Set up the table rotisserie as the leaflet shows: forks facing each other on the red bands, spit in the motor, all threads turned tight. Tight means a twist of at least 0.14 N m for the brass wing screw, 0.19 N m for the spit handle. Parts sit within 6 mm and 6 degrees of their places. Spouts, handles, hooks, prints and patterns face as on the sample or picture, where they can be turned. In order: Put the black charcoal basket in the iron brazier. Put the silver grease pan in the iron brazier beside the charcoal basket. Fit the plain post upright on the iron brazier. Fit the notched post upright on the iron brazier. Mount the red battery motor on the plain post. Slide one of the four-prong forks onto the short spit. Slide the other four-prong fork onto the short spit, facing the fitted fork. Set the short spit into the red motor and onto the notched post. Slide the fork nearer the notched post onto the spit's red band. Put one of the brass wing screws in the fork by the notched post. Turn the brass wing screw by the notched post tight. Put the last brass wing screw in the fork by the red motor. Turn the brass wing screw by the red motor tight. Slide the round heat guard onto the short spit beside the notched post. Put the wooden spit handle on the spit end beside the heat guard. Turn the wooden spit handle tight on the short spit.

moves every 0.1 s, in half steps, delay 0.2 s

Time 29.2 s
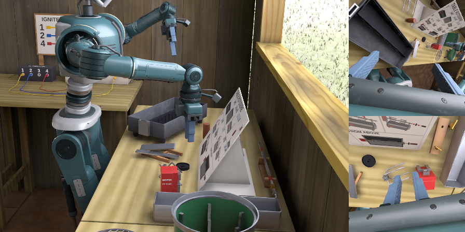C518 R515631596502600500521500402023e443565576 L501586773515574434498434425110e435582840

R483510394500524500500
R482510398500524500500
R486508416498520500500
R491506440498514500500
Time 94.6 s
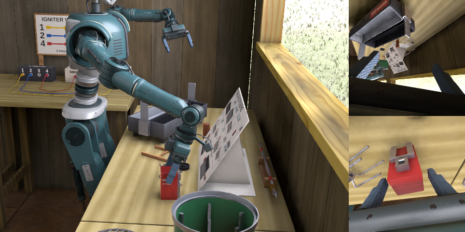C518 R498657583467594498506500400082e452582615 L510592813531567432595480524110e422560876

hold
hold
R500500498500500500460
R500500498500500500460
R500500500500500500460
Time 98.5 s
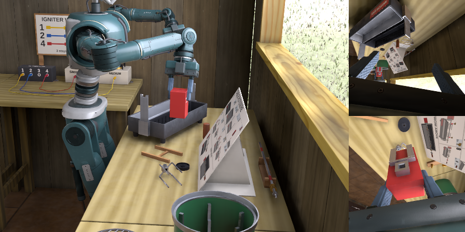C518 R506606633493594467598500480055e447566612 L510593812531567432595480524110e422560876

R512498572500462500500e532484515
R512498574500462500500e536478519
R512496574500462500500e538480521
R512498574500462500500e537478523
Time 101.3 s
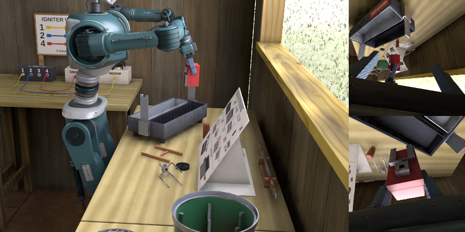C518 R523606744534594505483501599055e495558666 L510593813531567432595480524110e422560876

R506502576502462500500
R506504576502462500500
R508504574500464500500
R506506574500464498500
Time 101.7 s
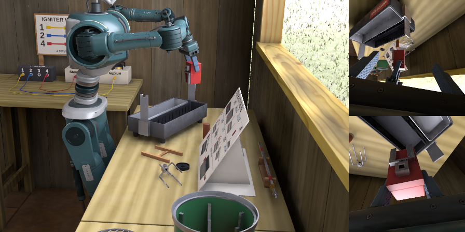C518 R525607761530594514456501590055e497560677 L510593813531567432595480524110e422560876

R506506576500462500500
R506506574500462500500
R506506574500462500500
R506506572500464500500
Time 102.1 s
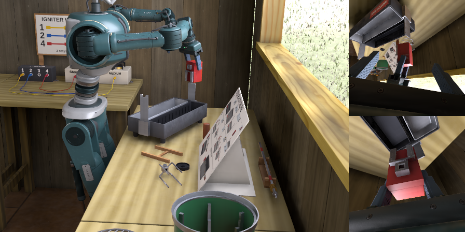C518 R527609777525594521433501575055e497562690 L510593813531567432595480524110e422560876

R505504560502470500500
R503502542502478500500
R502498520
R500496506500496498500
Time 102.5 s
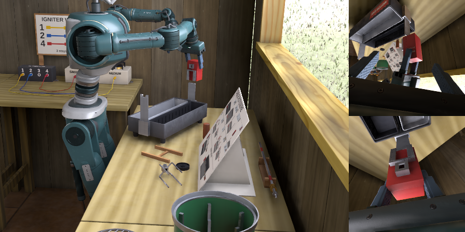C518 R528610791519594527418500557055e495565704 L510593813531567432595480524110e422560876

hold
hold
hold
hold
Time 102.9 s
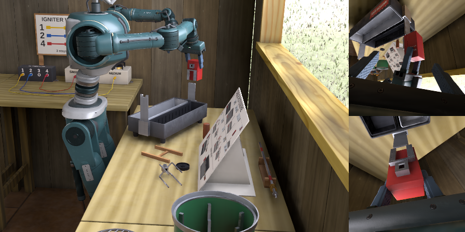C518 R528610792519594527416501554055e495565706 L510593813531567432595480524110e422560876

R500508498
R500520498
R500522498
R500514500
R500506500
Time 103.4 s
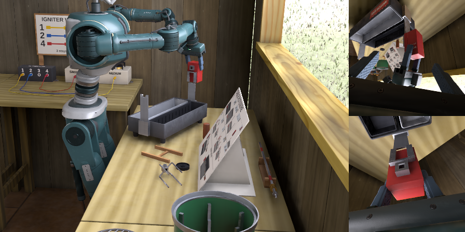C518 R529613792519594527416501554055e495566706 L510593813531567432595480524110e422560876

hold
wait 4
R498494498
hold
hold
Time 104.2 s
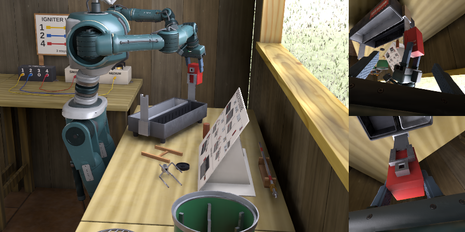C518 R529615792519594527416501554055e495567706 L510593813531567432595480524110e422560876

hold
R500514500
R500532500
R498540500
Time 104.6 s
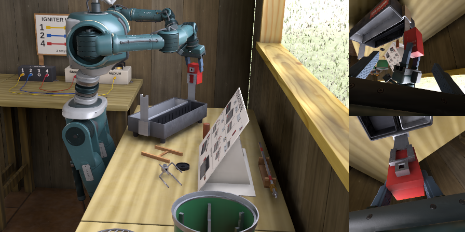C518 R528615792519594527416501554055e495567706 L510593813531567432595480524110e422560876

R498538500
R498528500
R500520500
R500510500
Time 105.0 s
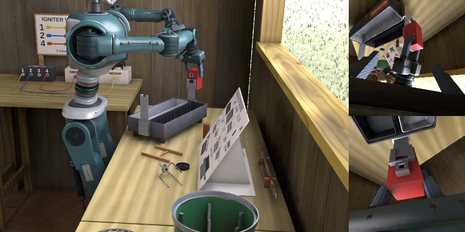C518 R529622792519594527416501554055e495571706 L510593813531567432595480524110e422560876

hold
hold
R498502500500500500527
hold
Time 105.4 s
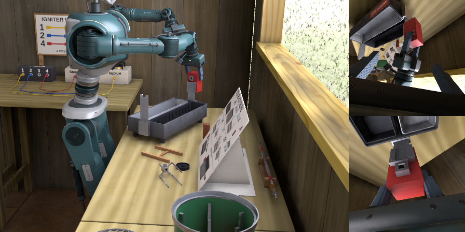C518 R529625792519594528416501554055e495573706 L510592813531567432595480524110e422560876

R500502500
hold
hold
hold
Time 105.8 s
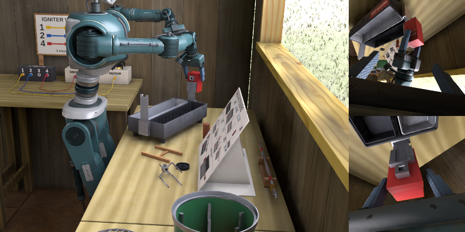C518 R529626792519594527416501554080e495573706 L510593813531567432595480524110e422560876

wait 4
R500498500
R500486500
R500472500
R500454500
R500444500
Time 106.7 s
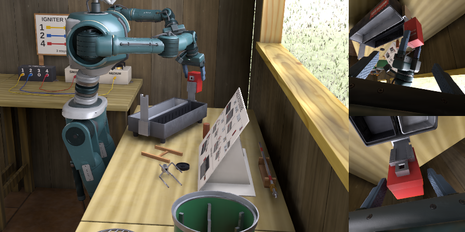C518 R529625792519594527416501554082e495572706 L510593813531567432595480524110e422560876

R500448500
R500464500
R500482500
R500494500
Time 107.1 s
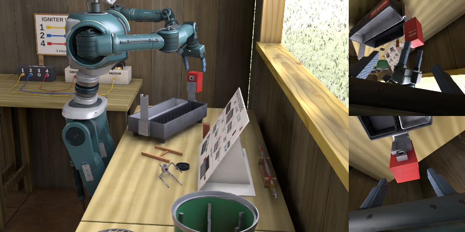C518 R528613792519594527416501554082e495567706 L510592813531567432595480524110e422560876

hold
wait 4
R500502500
hold
hold
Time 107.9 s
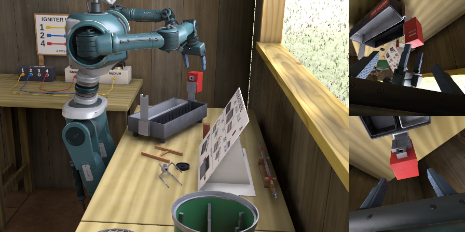C518 R528612792519594528416501554082e495566706 L510592813531567432595480524110e422560876

hold
R500482500
R500460500
R500434500
R500422500
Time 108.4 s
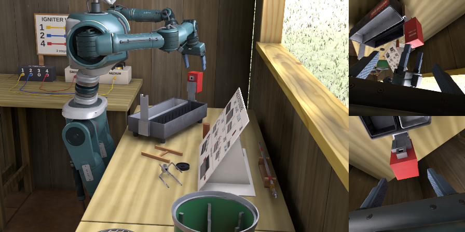C518 R528611792519594528416501554082e495565706 L510593813531567432595480524110e422560876

R500428500
R498448500
R500472502
hold
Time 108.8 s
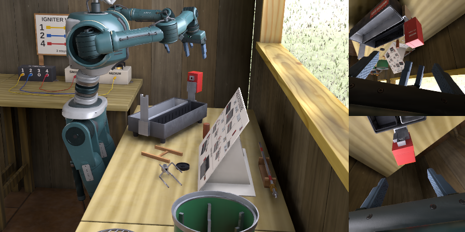C518 R528596792519594528416501554082e493558707 L510592813531567432595480524110e422560876

hold
hold
hold
B499498502
B497495504
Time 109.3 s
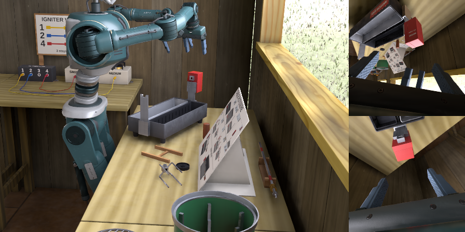C518 R528593792519594528416501554082e493556708 L510592813531567432595480524110e422560876

B496491507
B494488510
B493484514
B492480517
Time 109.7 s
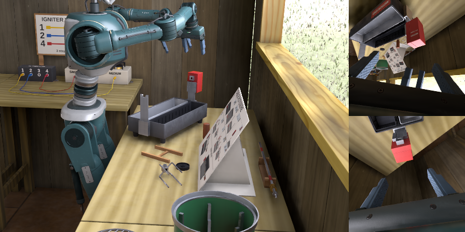C518 R526593792518594528415501553082e492556707 L508593812532567433595480525110e420560874

B490477519
B489474521
B488472524
B487469526
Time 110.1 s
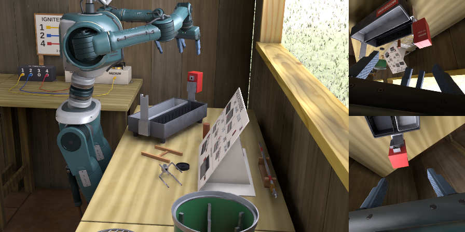C518 R519593789517594529412501548082e490556703 L500593808536567435593480530110e409560867

B486467528
B485464529
B484463531
B484462532
